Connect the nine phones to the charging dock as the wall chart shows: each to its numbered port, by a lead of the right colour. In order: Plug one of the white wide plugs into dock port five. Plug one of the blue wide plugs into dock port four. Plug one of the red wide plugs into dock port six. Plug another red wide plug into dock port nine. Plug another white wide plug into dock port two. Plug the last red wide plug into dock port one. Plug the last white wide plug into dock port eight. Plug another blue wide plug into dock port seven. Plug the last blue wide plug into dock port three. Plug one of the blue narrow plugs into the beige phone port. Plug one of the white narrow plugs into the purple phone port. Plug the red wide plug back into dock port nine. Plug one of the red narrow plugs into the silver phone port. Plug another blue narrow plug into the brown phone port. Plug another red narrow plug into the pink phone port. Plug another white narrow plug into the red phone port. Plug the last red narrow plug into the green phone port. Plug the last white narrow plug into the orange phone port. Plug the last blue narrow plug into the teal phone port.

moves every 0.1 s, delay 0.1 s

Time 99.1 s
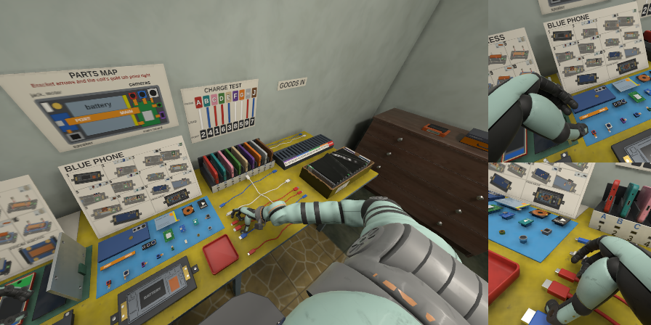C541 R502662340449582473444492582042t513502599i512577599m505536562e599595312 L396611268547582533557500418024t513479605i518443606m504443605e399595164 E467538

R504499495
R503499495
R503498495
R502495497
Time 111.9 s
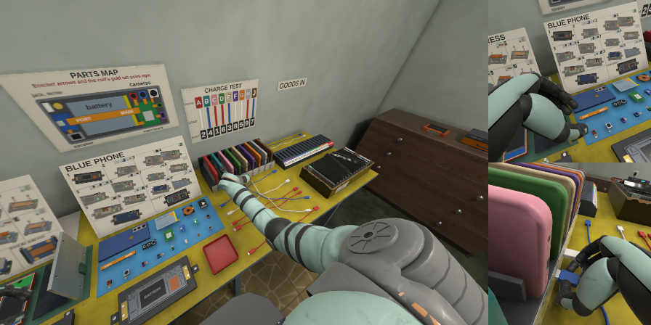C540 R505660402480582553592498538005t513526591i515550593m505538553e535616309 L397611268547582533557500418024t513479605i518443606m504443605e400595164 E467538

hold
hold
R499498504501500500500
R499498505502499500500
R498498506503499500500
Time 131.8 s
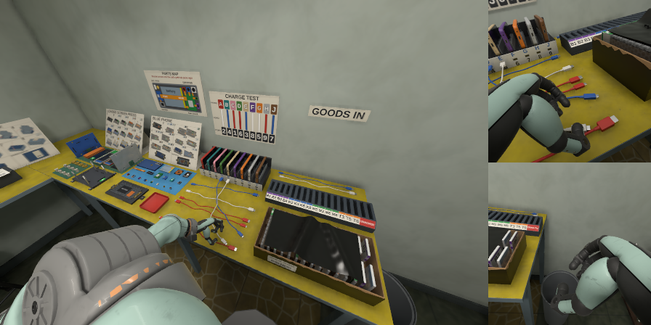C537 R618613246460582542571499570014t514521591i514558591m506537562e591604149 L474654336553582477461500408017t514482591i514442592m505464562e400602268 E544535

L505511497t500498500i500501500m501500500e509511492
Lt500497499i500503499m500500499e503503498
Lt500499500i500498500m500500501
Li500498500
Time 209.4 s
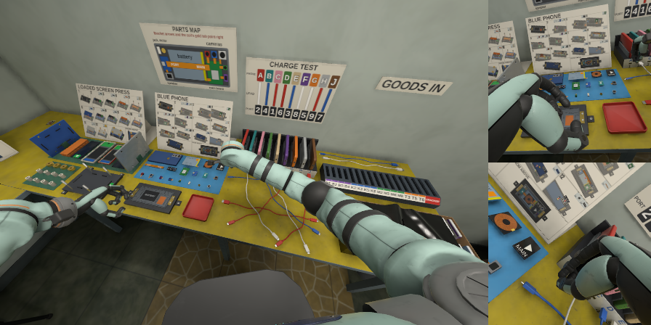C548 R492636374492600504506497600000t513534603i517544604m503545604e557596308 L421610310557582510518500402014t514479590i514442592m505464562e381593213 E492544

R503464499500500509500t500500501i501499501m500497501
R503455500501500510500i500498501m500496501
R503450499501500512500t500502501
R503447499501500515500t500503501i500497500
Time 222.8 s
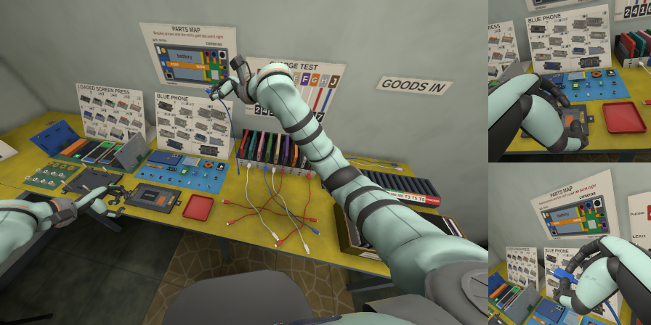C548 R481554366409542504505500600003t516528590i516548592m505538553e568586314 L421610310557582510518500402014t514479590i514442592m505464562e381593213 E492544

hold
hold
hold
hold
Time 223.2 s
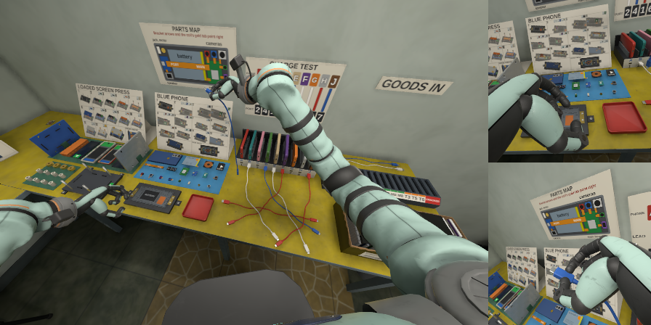C548 R481554366409542504505500600003t516528590i516548592m505538553e568586314 L421610310557582510518500402014t514479590i514442592m505464562e381593213 E492544

hold
hold
hold
hold
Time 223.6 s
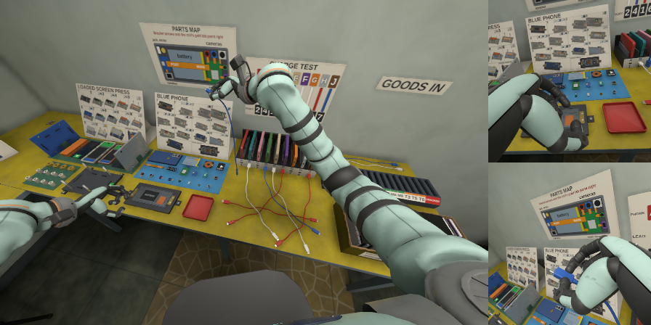C548 R481554366409542504505500600003t516528590i516548592m505538553e568586314 L421610310557582510518500402014t514479590i514442592m505464562e381593213 E492544

hold
hold
hold
hold
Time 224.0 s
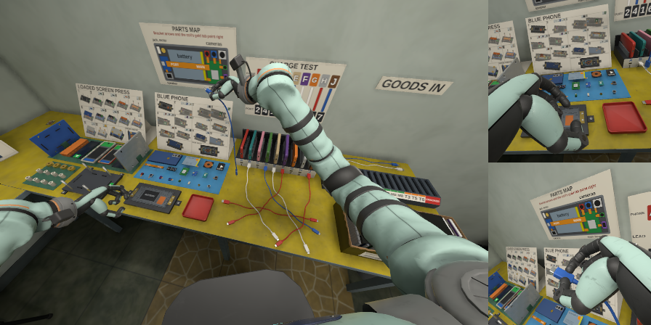C548 R481554366409542504505500600003t516528590i516548592m505538553e568586314 L421610310557582510518500402014t514479590i514442592m505464562e381593213 E492544

hold
hold
R509499497
R518499494
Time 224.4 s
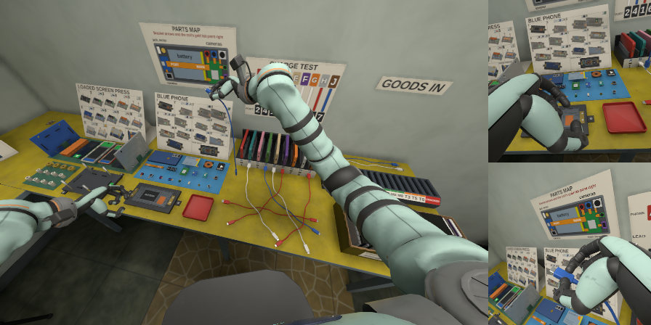C548 R481554365409542504505500600003t516528590i516548592m505538553e569586314 L421610310557582510518500402014t514479590i514442592m505464562e381593213 E492544

R524499492500501500500
R527500492
R528500492500501500500
R528500491500501500500
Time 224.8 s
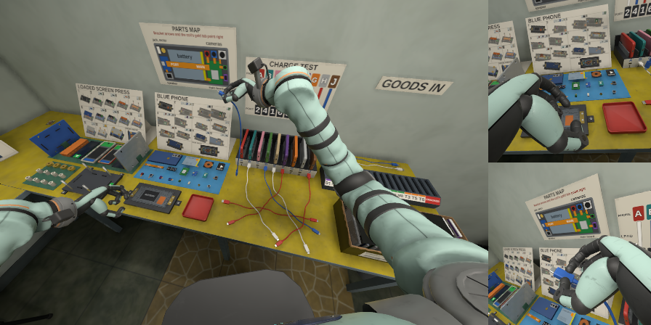C548 R491554363409542505506500600003t516528590i516548592m505538553e576588312 L421609310557582510518500402014t514479590i514442592m505464562e381593213 E492544

R535500489500502500500t502509496i501491495
R542500487
R548500484500501500500t502511495i501490494
R553501483500502500500t502513493i501488492
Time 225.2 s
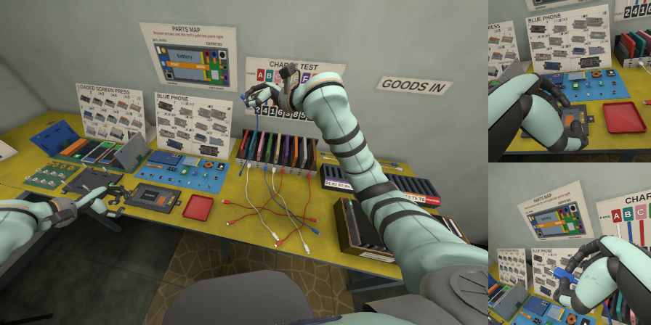C548 R507555358410542508509500600002t516528590i517548592m505538553e589590306 L421610310557582510518500402014t514479590i514442592m505464562e381593213 E492544

R554501483500502500500t502514492i501486491e540504471
R554500483500502500500t502516491i501485489e538504468
R553501484500502499500t503518490i503484489e536503465
R553501484500502499500e533502462
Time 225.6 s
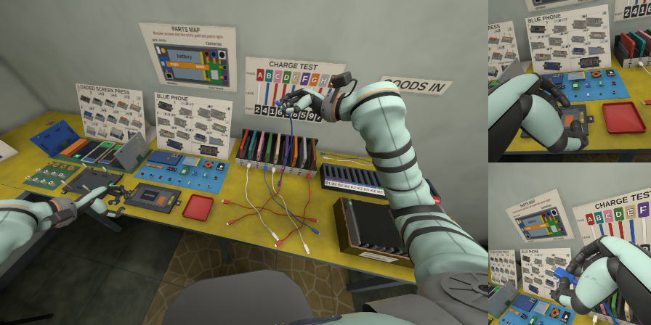C548 R530556351410542511512500599002t516528590i516548592m505538553e606592294 L420609310557582510518500402014t514479590i514442592m505464562e381593213 E492544

R553500483500502500500e529503460
R553501483e524504460
R552505484500501500500e518507460
R547510486500502500500e511511462
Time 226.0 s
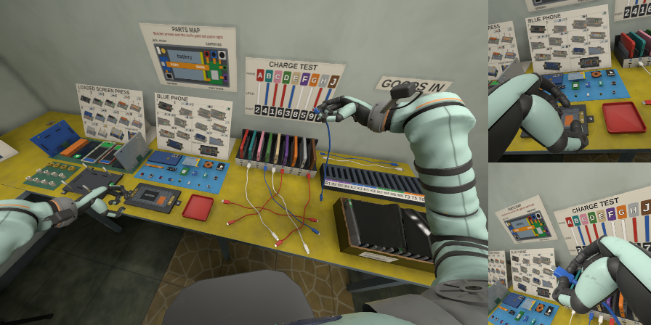C547 R553557344410542514515500599002t517528591i515548592m505538553e619593277 L420610310557582510518500402014t514479590i514442592m505464562e381593214 E492544

R533516489500502500500e502515470
R518519493e496517478
R509519495500501500500e493514484
R505517496e493513486
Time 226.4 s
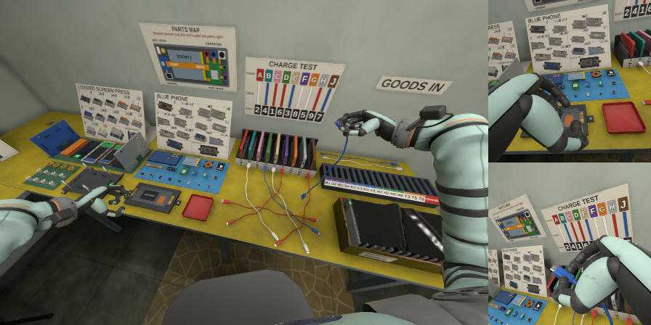C547 R566566340411542516517499598002t517528591i515548592m505538553e619601261 L420609310556582510518500402014t514479590i514442592m505464562e380593214 E492544

R502519496500501499500t500516491i503485490e491514487
R498524497499501498500t500511494i503489494e488516488
R486532500499501497500t499508496i501492496e482520492
R472537504499500496500e476523497
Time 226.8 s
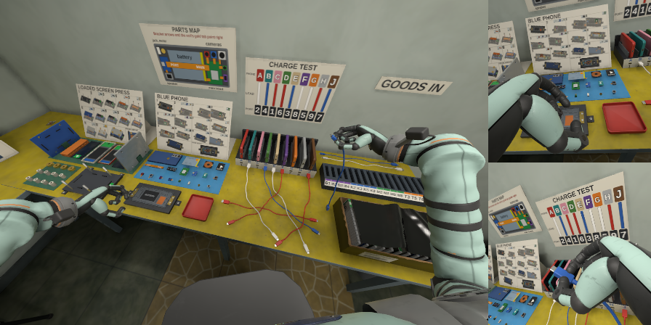C547 R565575339412544517519500598002t517528591i515548592m505538553e616606257 L420610311556582510518500402014t514479590i514442592m505464562e381593214 E492544

R464537506499500495500t500510495i502491494e473522502
R461535507499500495500t500512494i502489493e470521504
R460534507499500495500t501513493i503487492
R462535506499500494500t501515491i502486490
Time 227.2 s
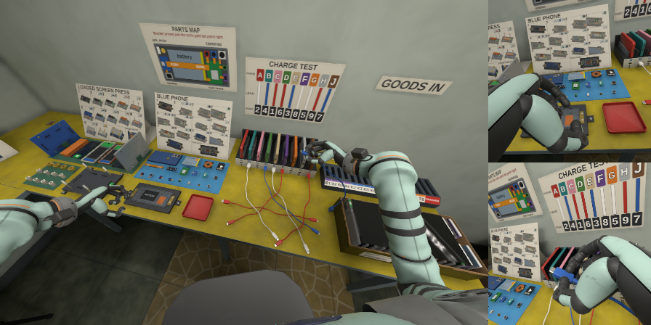C548 R547594343415550516519500598002t516528590i519548592m505538553e601618258 L420610310556582510518500402014t514479590i514442592m505464562e381593214 E492544

R464537506499501493500t502516490i500484488
R466539506499501492500t502517489
R467540505498501491500
R468541505498501490500i504484489e468511498
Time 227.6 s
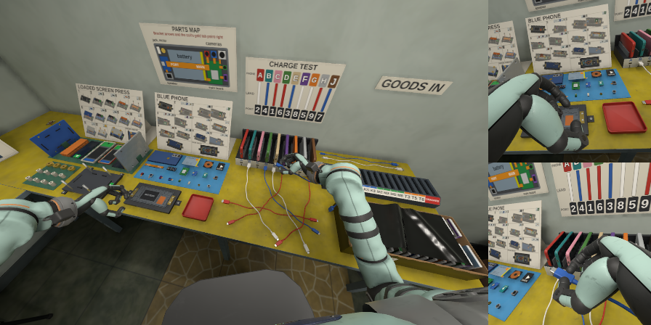C547 R532612346422560516520500598002t516528591i515548592m505538553e587624257 L420609310556582510518500402014t514479590i514442592m505464562e381593214 E492544

R469541505498500491500e469509498
R469541505498500491500e474506499
R471542505498501491500e486502504
R473542505499501492500e491500507
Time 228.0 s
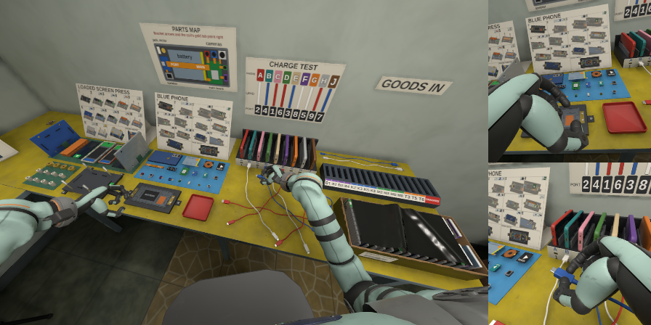C547 R520629348430570514520500598002t516528591i515548592m505538553e578627257 L420610310556582510518500402014t514479590i514442592m505464562e381593214 E492544

R476539504499501493500e495499510
R479536503499501493500e493499511
R482533503499501494500e495498512
R484529503499501496500e495497512
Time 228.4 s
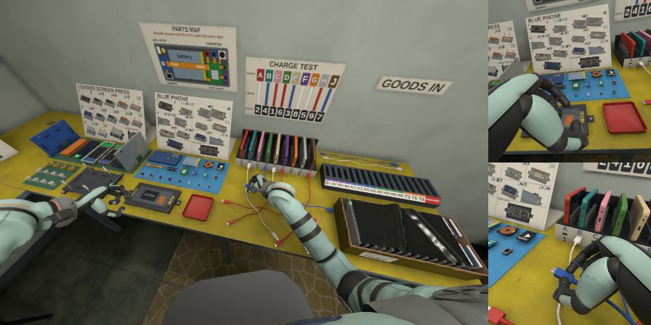C548 R508649350439578514521499598002t516528591i515548592m505538553e574626262 L420610310557582510518500402014t514479590i514442592m505464562e381593214 E492544

R487524502499500496500e495497511
R488520501499500496500e496497512
R491517501499500497500e496498510
R494514501t501516491i504485490e497498508
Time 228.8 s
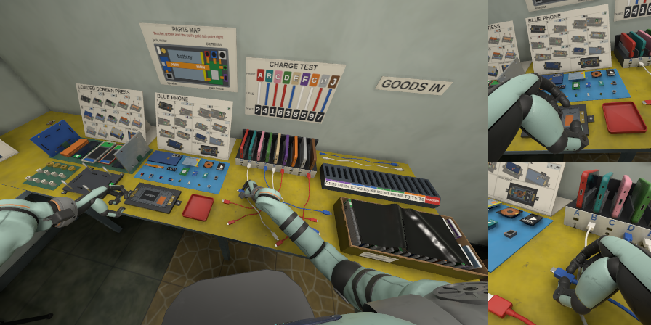C547 R502659351444582513521500598002t516528591i515548592m505538553e572625267 L421610310557582510518500402014t514479590i514442592m505464562e381593214 E492544

R497510500500500499500t500512494i502489493e499498505
R500507500t500508496i502492496
Ri501492495
R501500499
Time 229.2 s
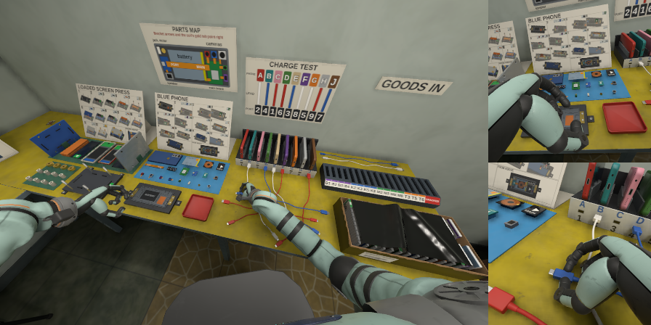C547 R501663352444582513521499598002t515528590i518548592m505538553e572625268 L421610310557582510518500402014t514479590i514442592m505464562e381593214 E492544

hold
hold
Rt501506497i501494496
Rt500502499i500498499
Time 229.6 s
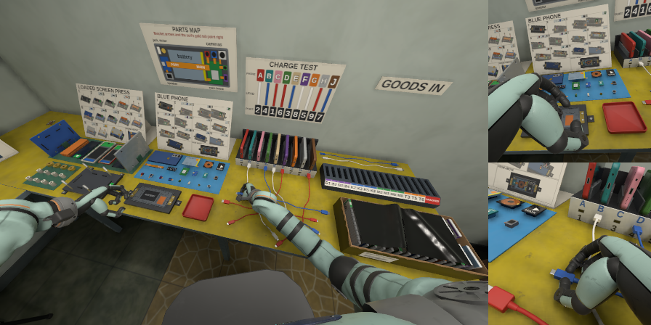C547 R501663352444582513521499598003t515528590i516549592m505538553e571625268 L421610310557582510518500402014t514479590i514442592m505464562e381593214 E492544

Rt500499500i500501500
Rt500498500
Rt500498500i500502500
Rt500497500i500503500
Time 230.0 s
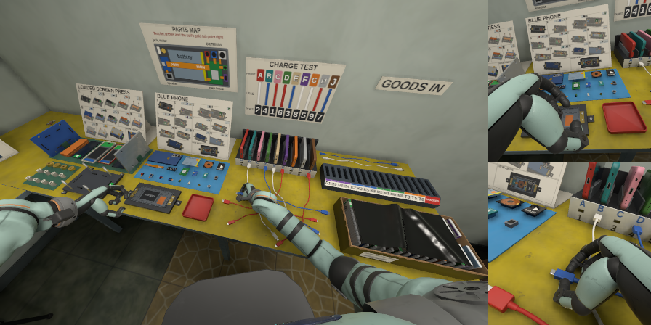C547 R501663352444582513521499598005t515526590i516550592m505538553e571625268 L421610310557582510518500402014t514479590i514442592m505464562e381593214 E492544

Rt499494500i499507500m500500502
Ri499507500m500499505
Rt500497500m500498506
Rt500499500m500499506
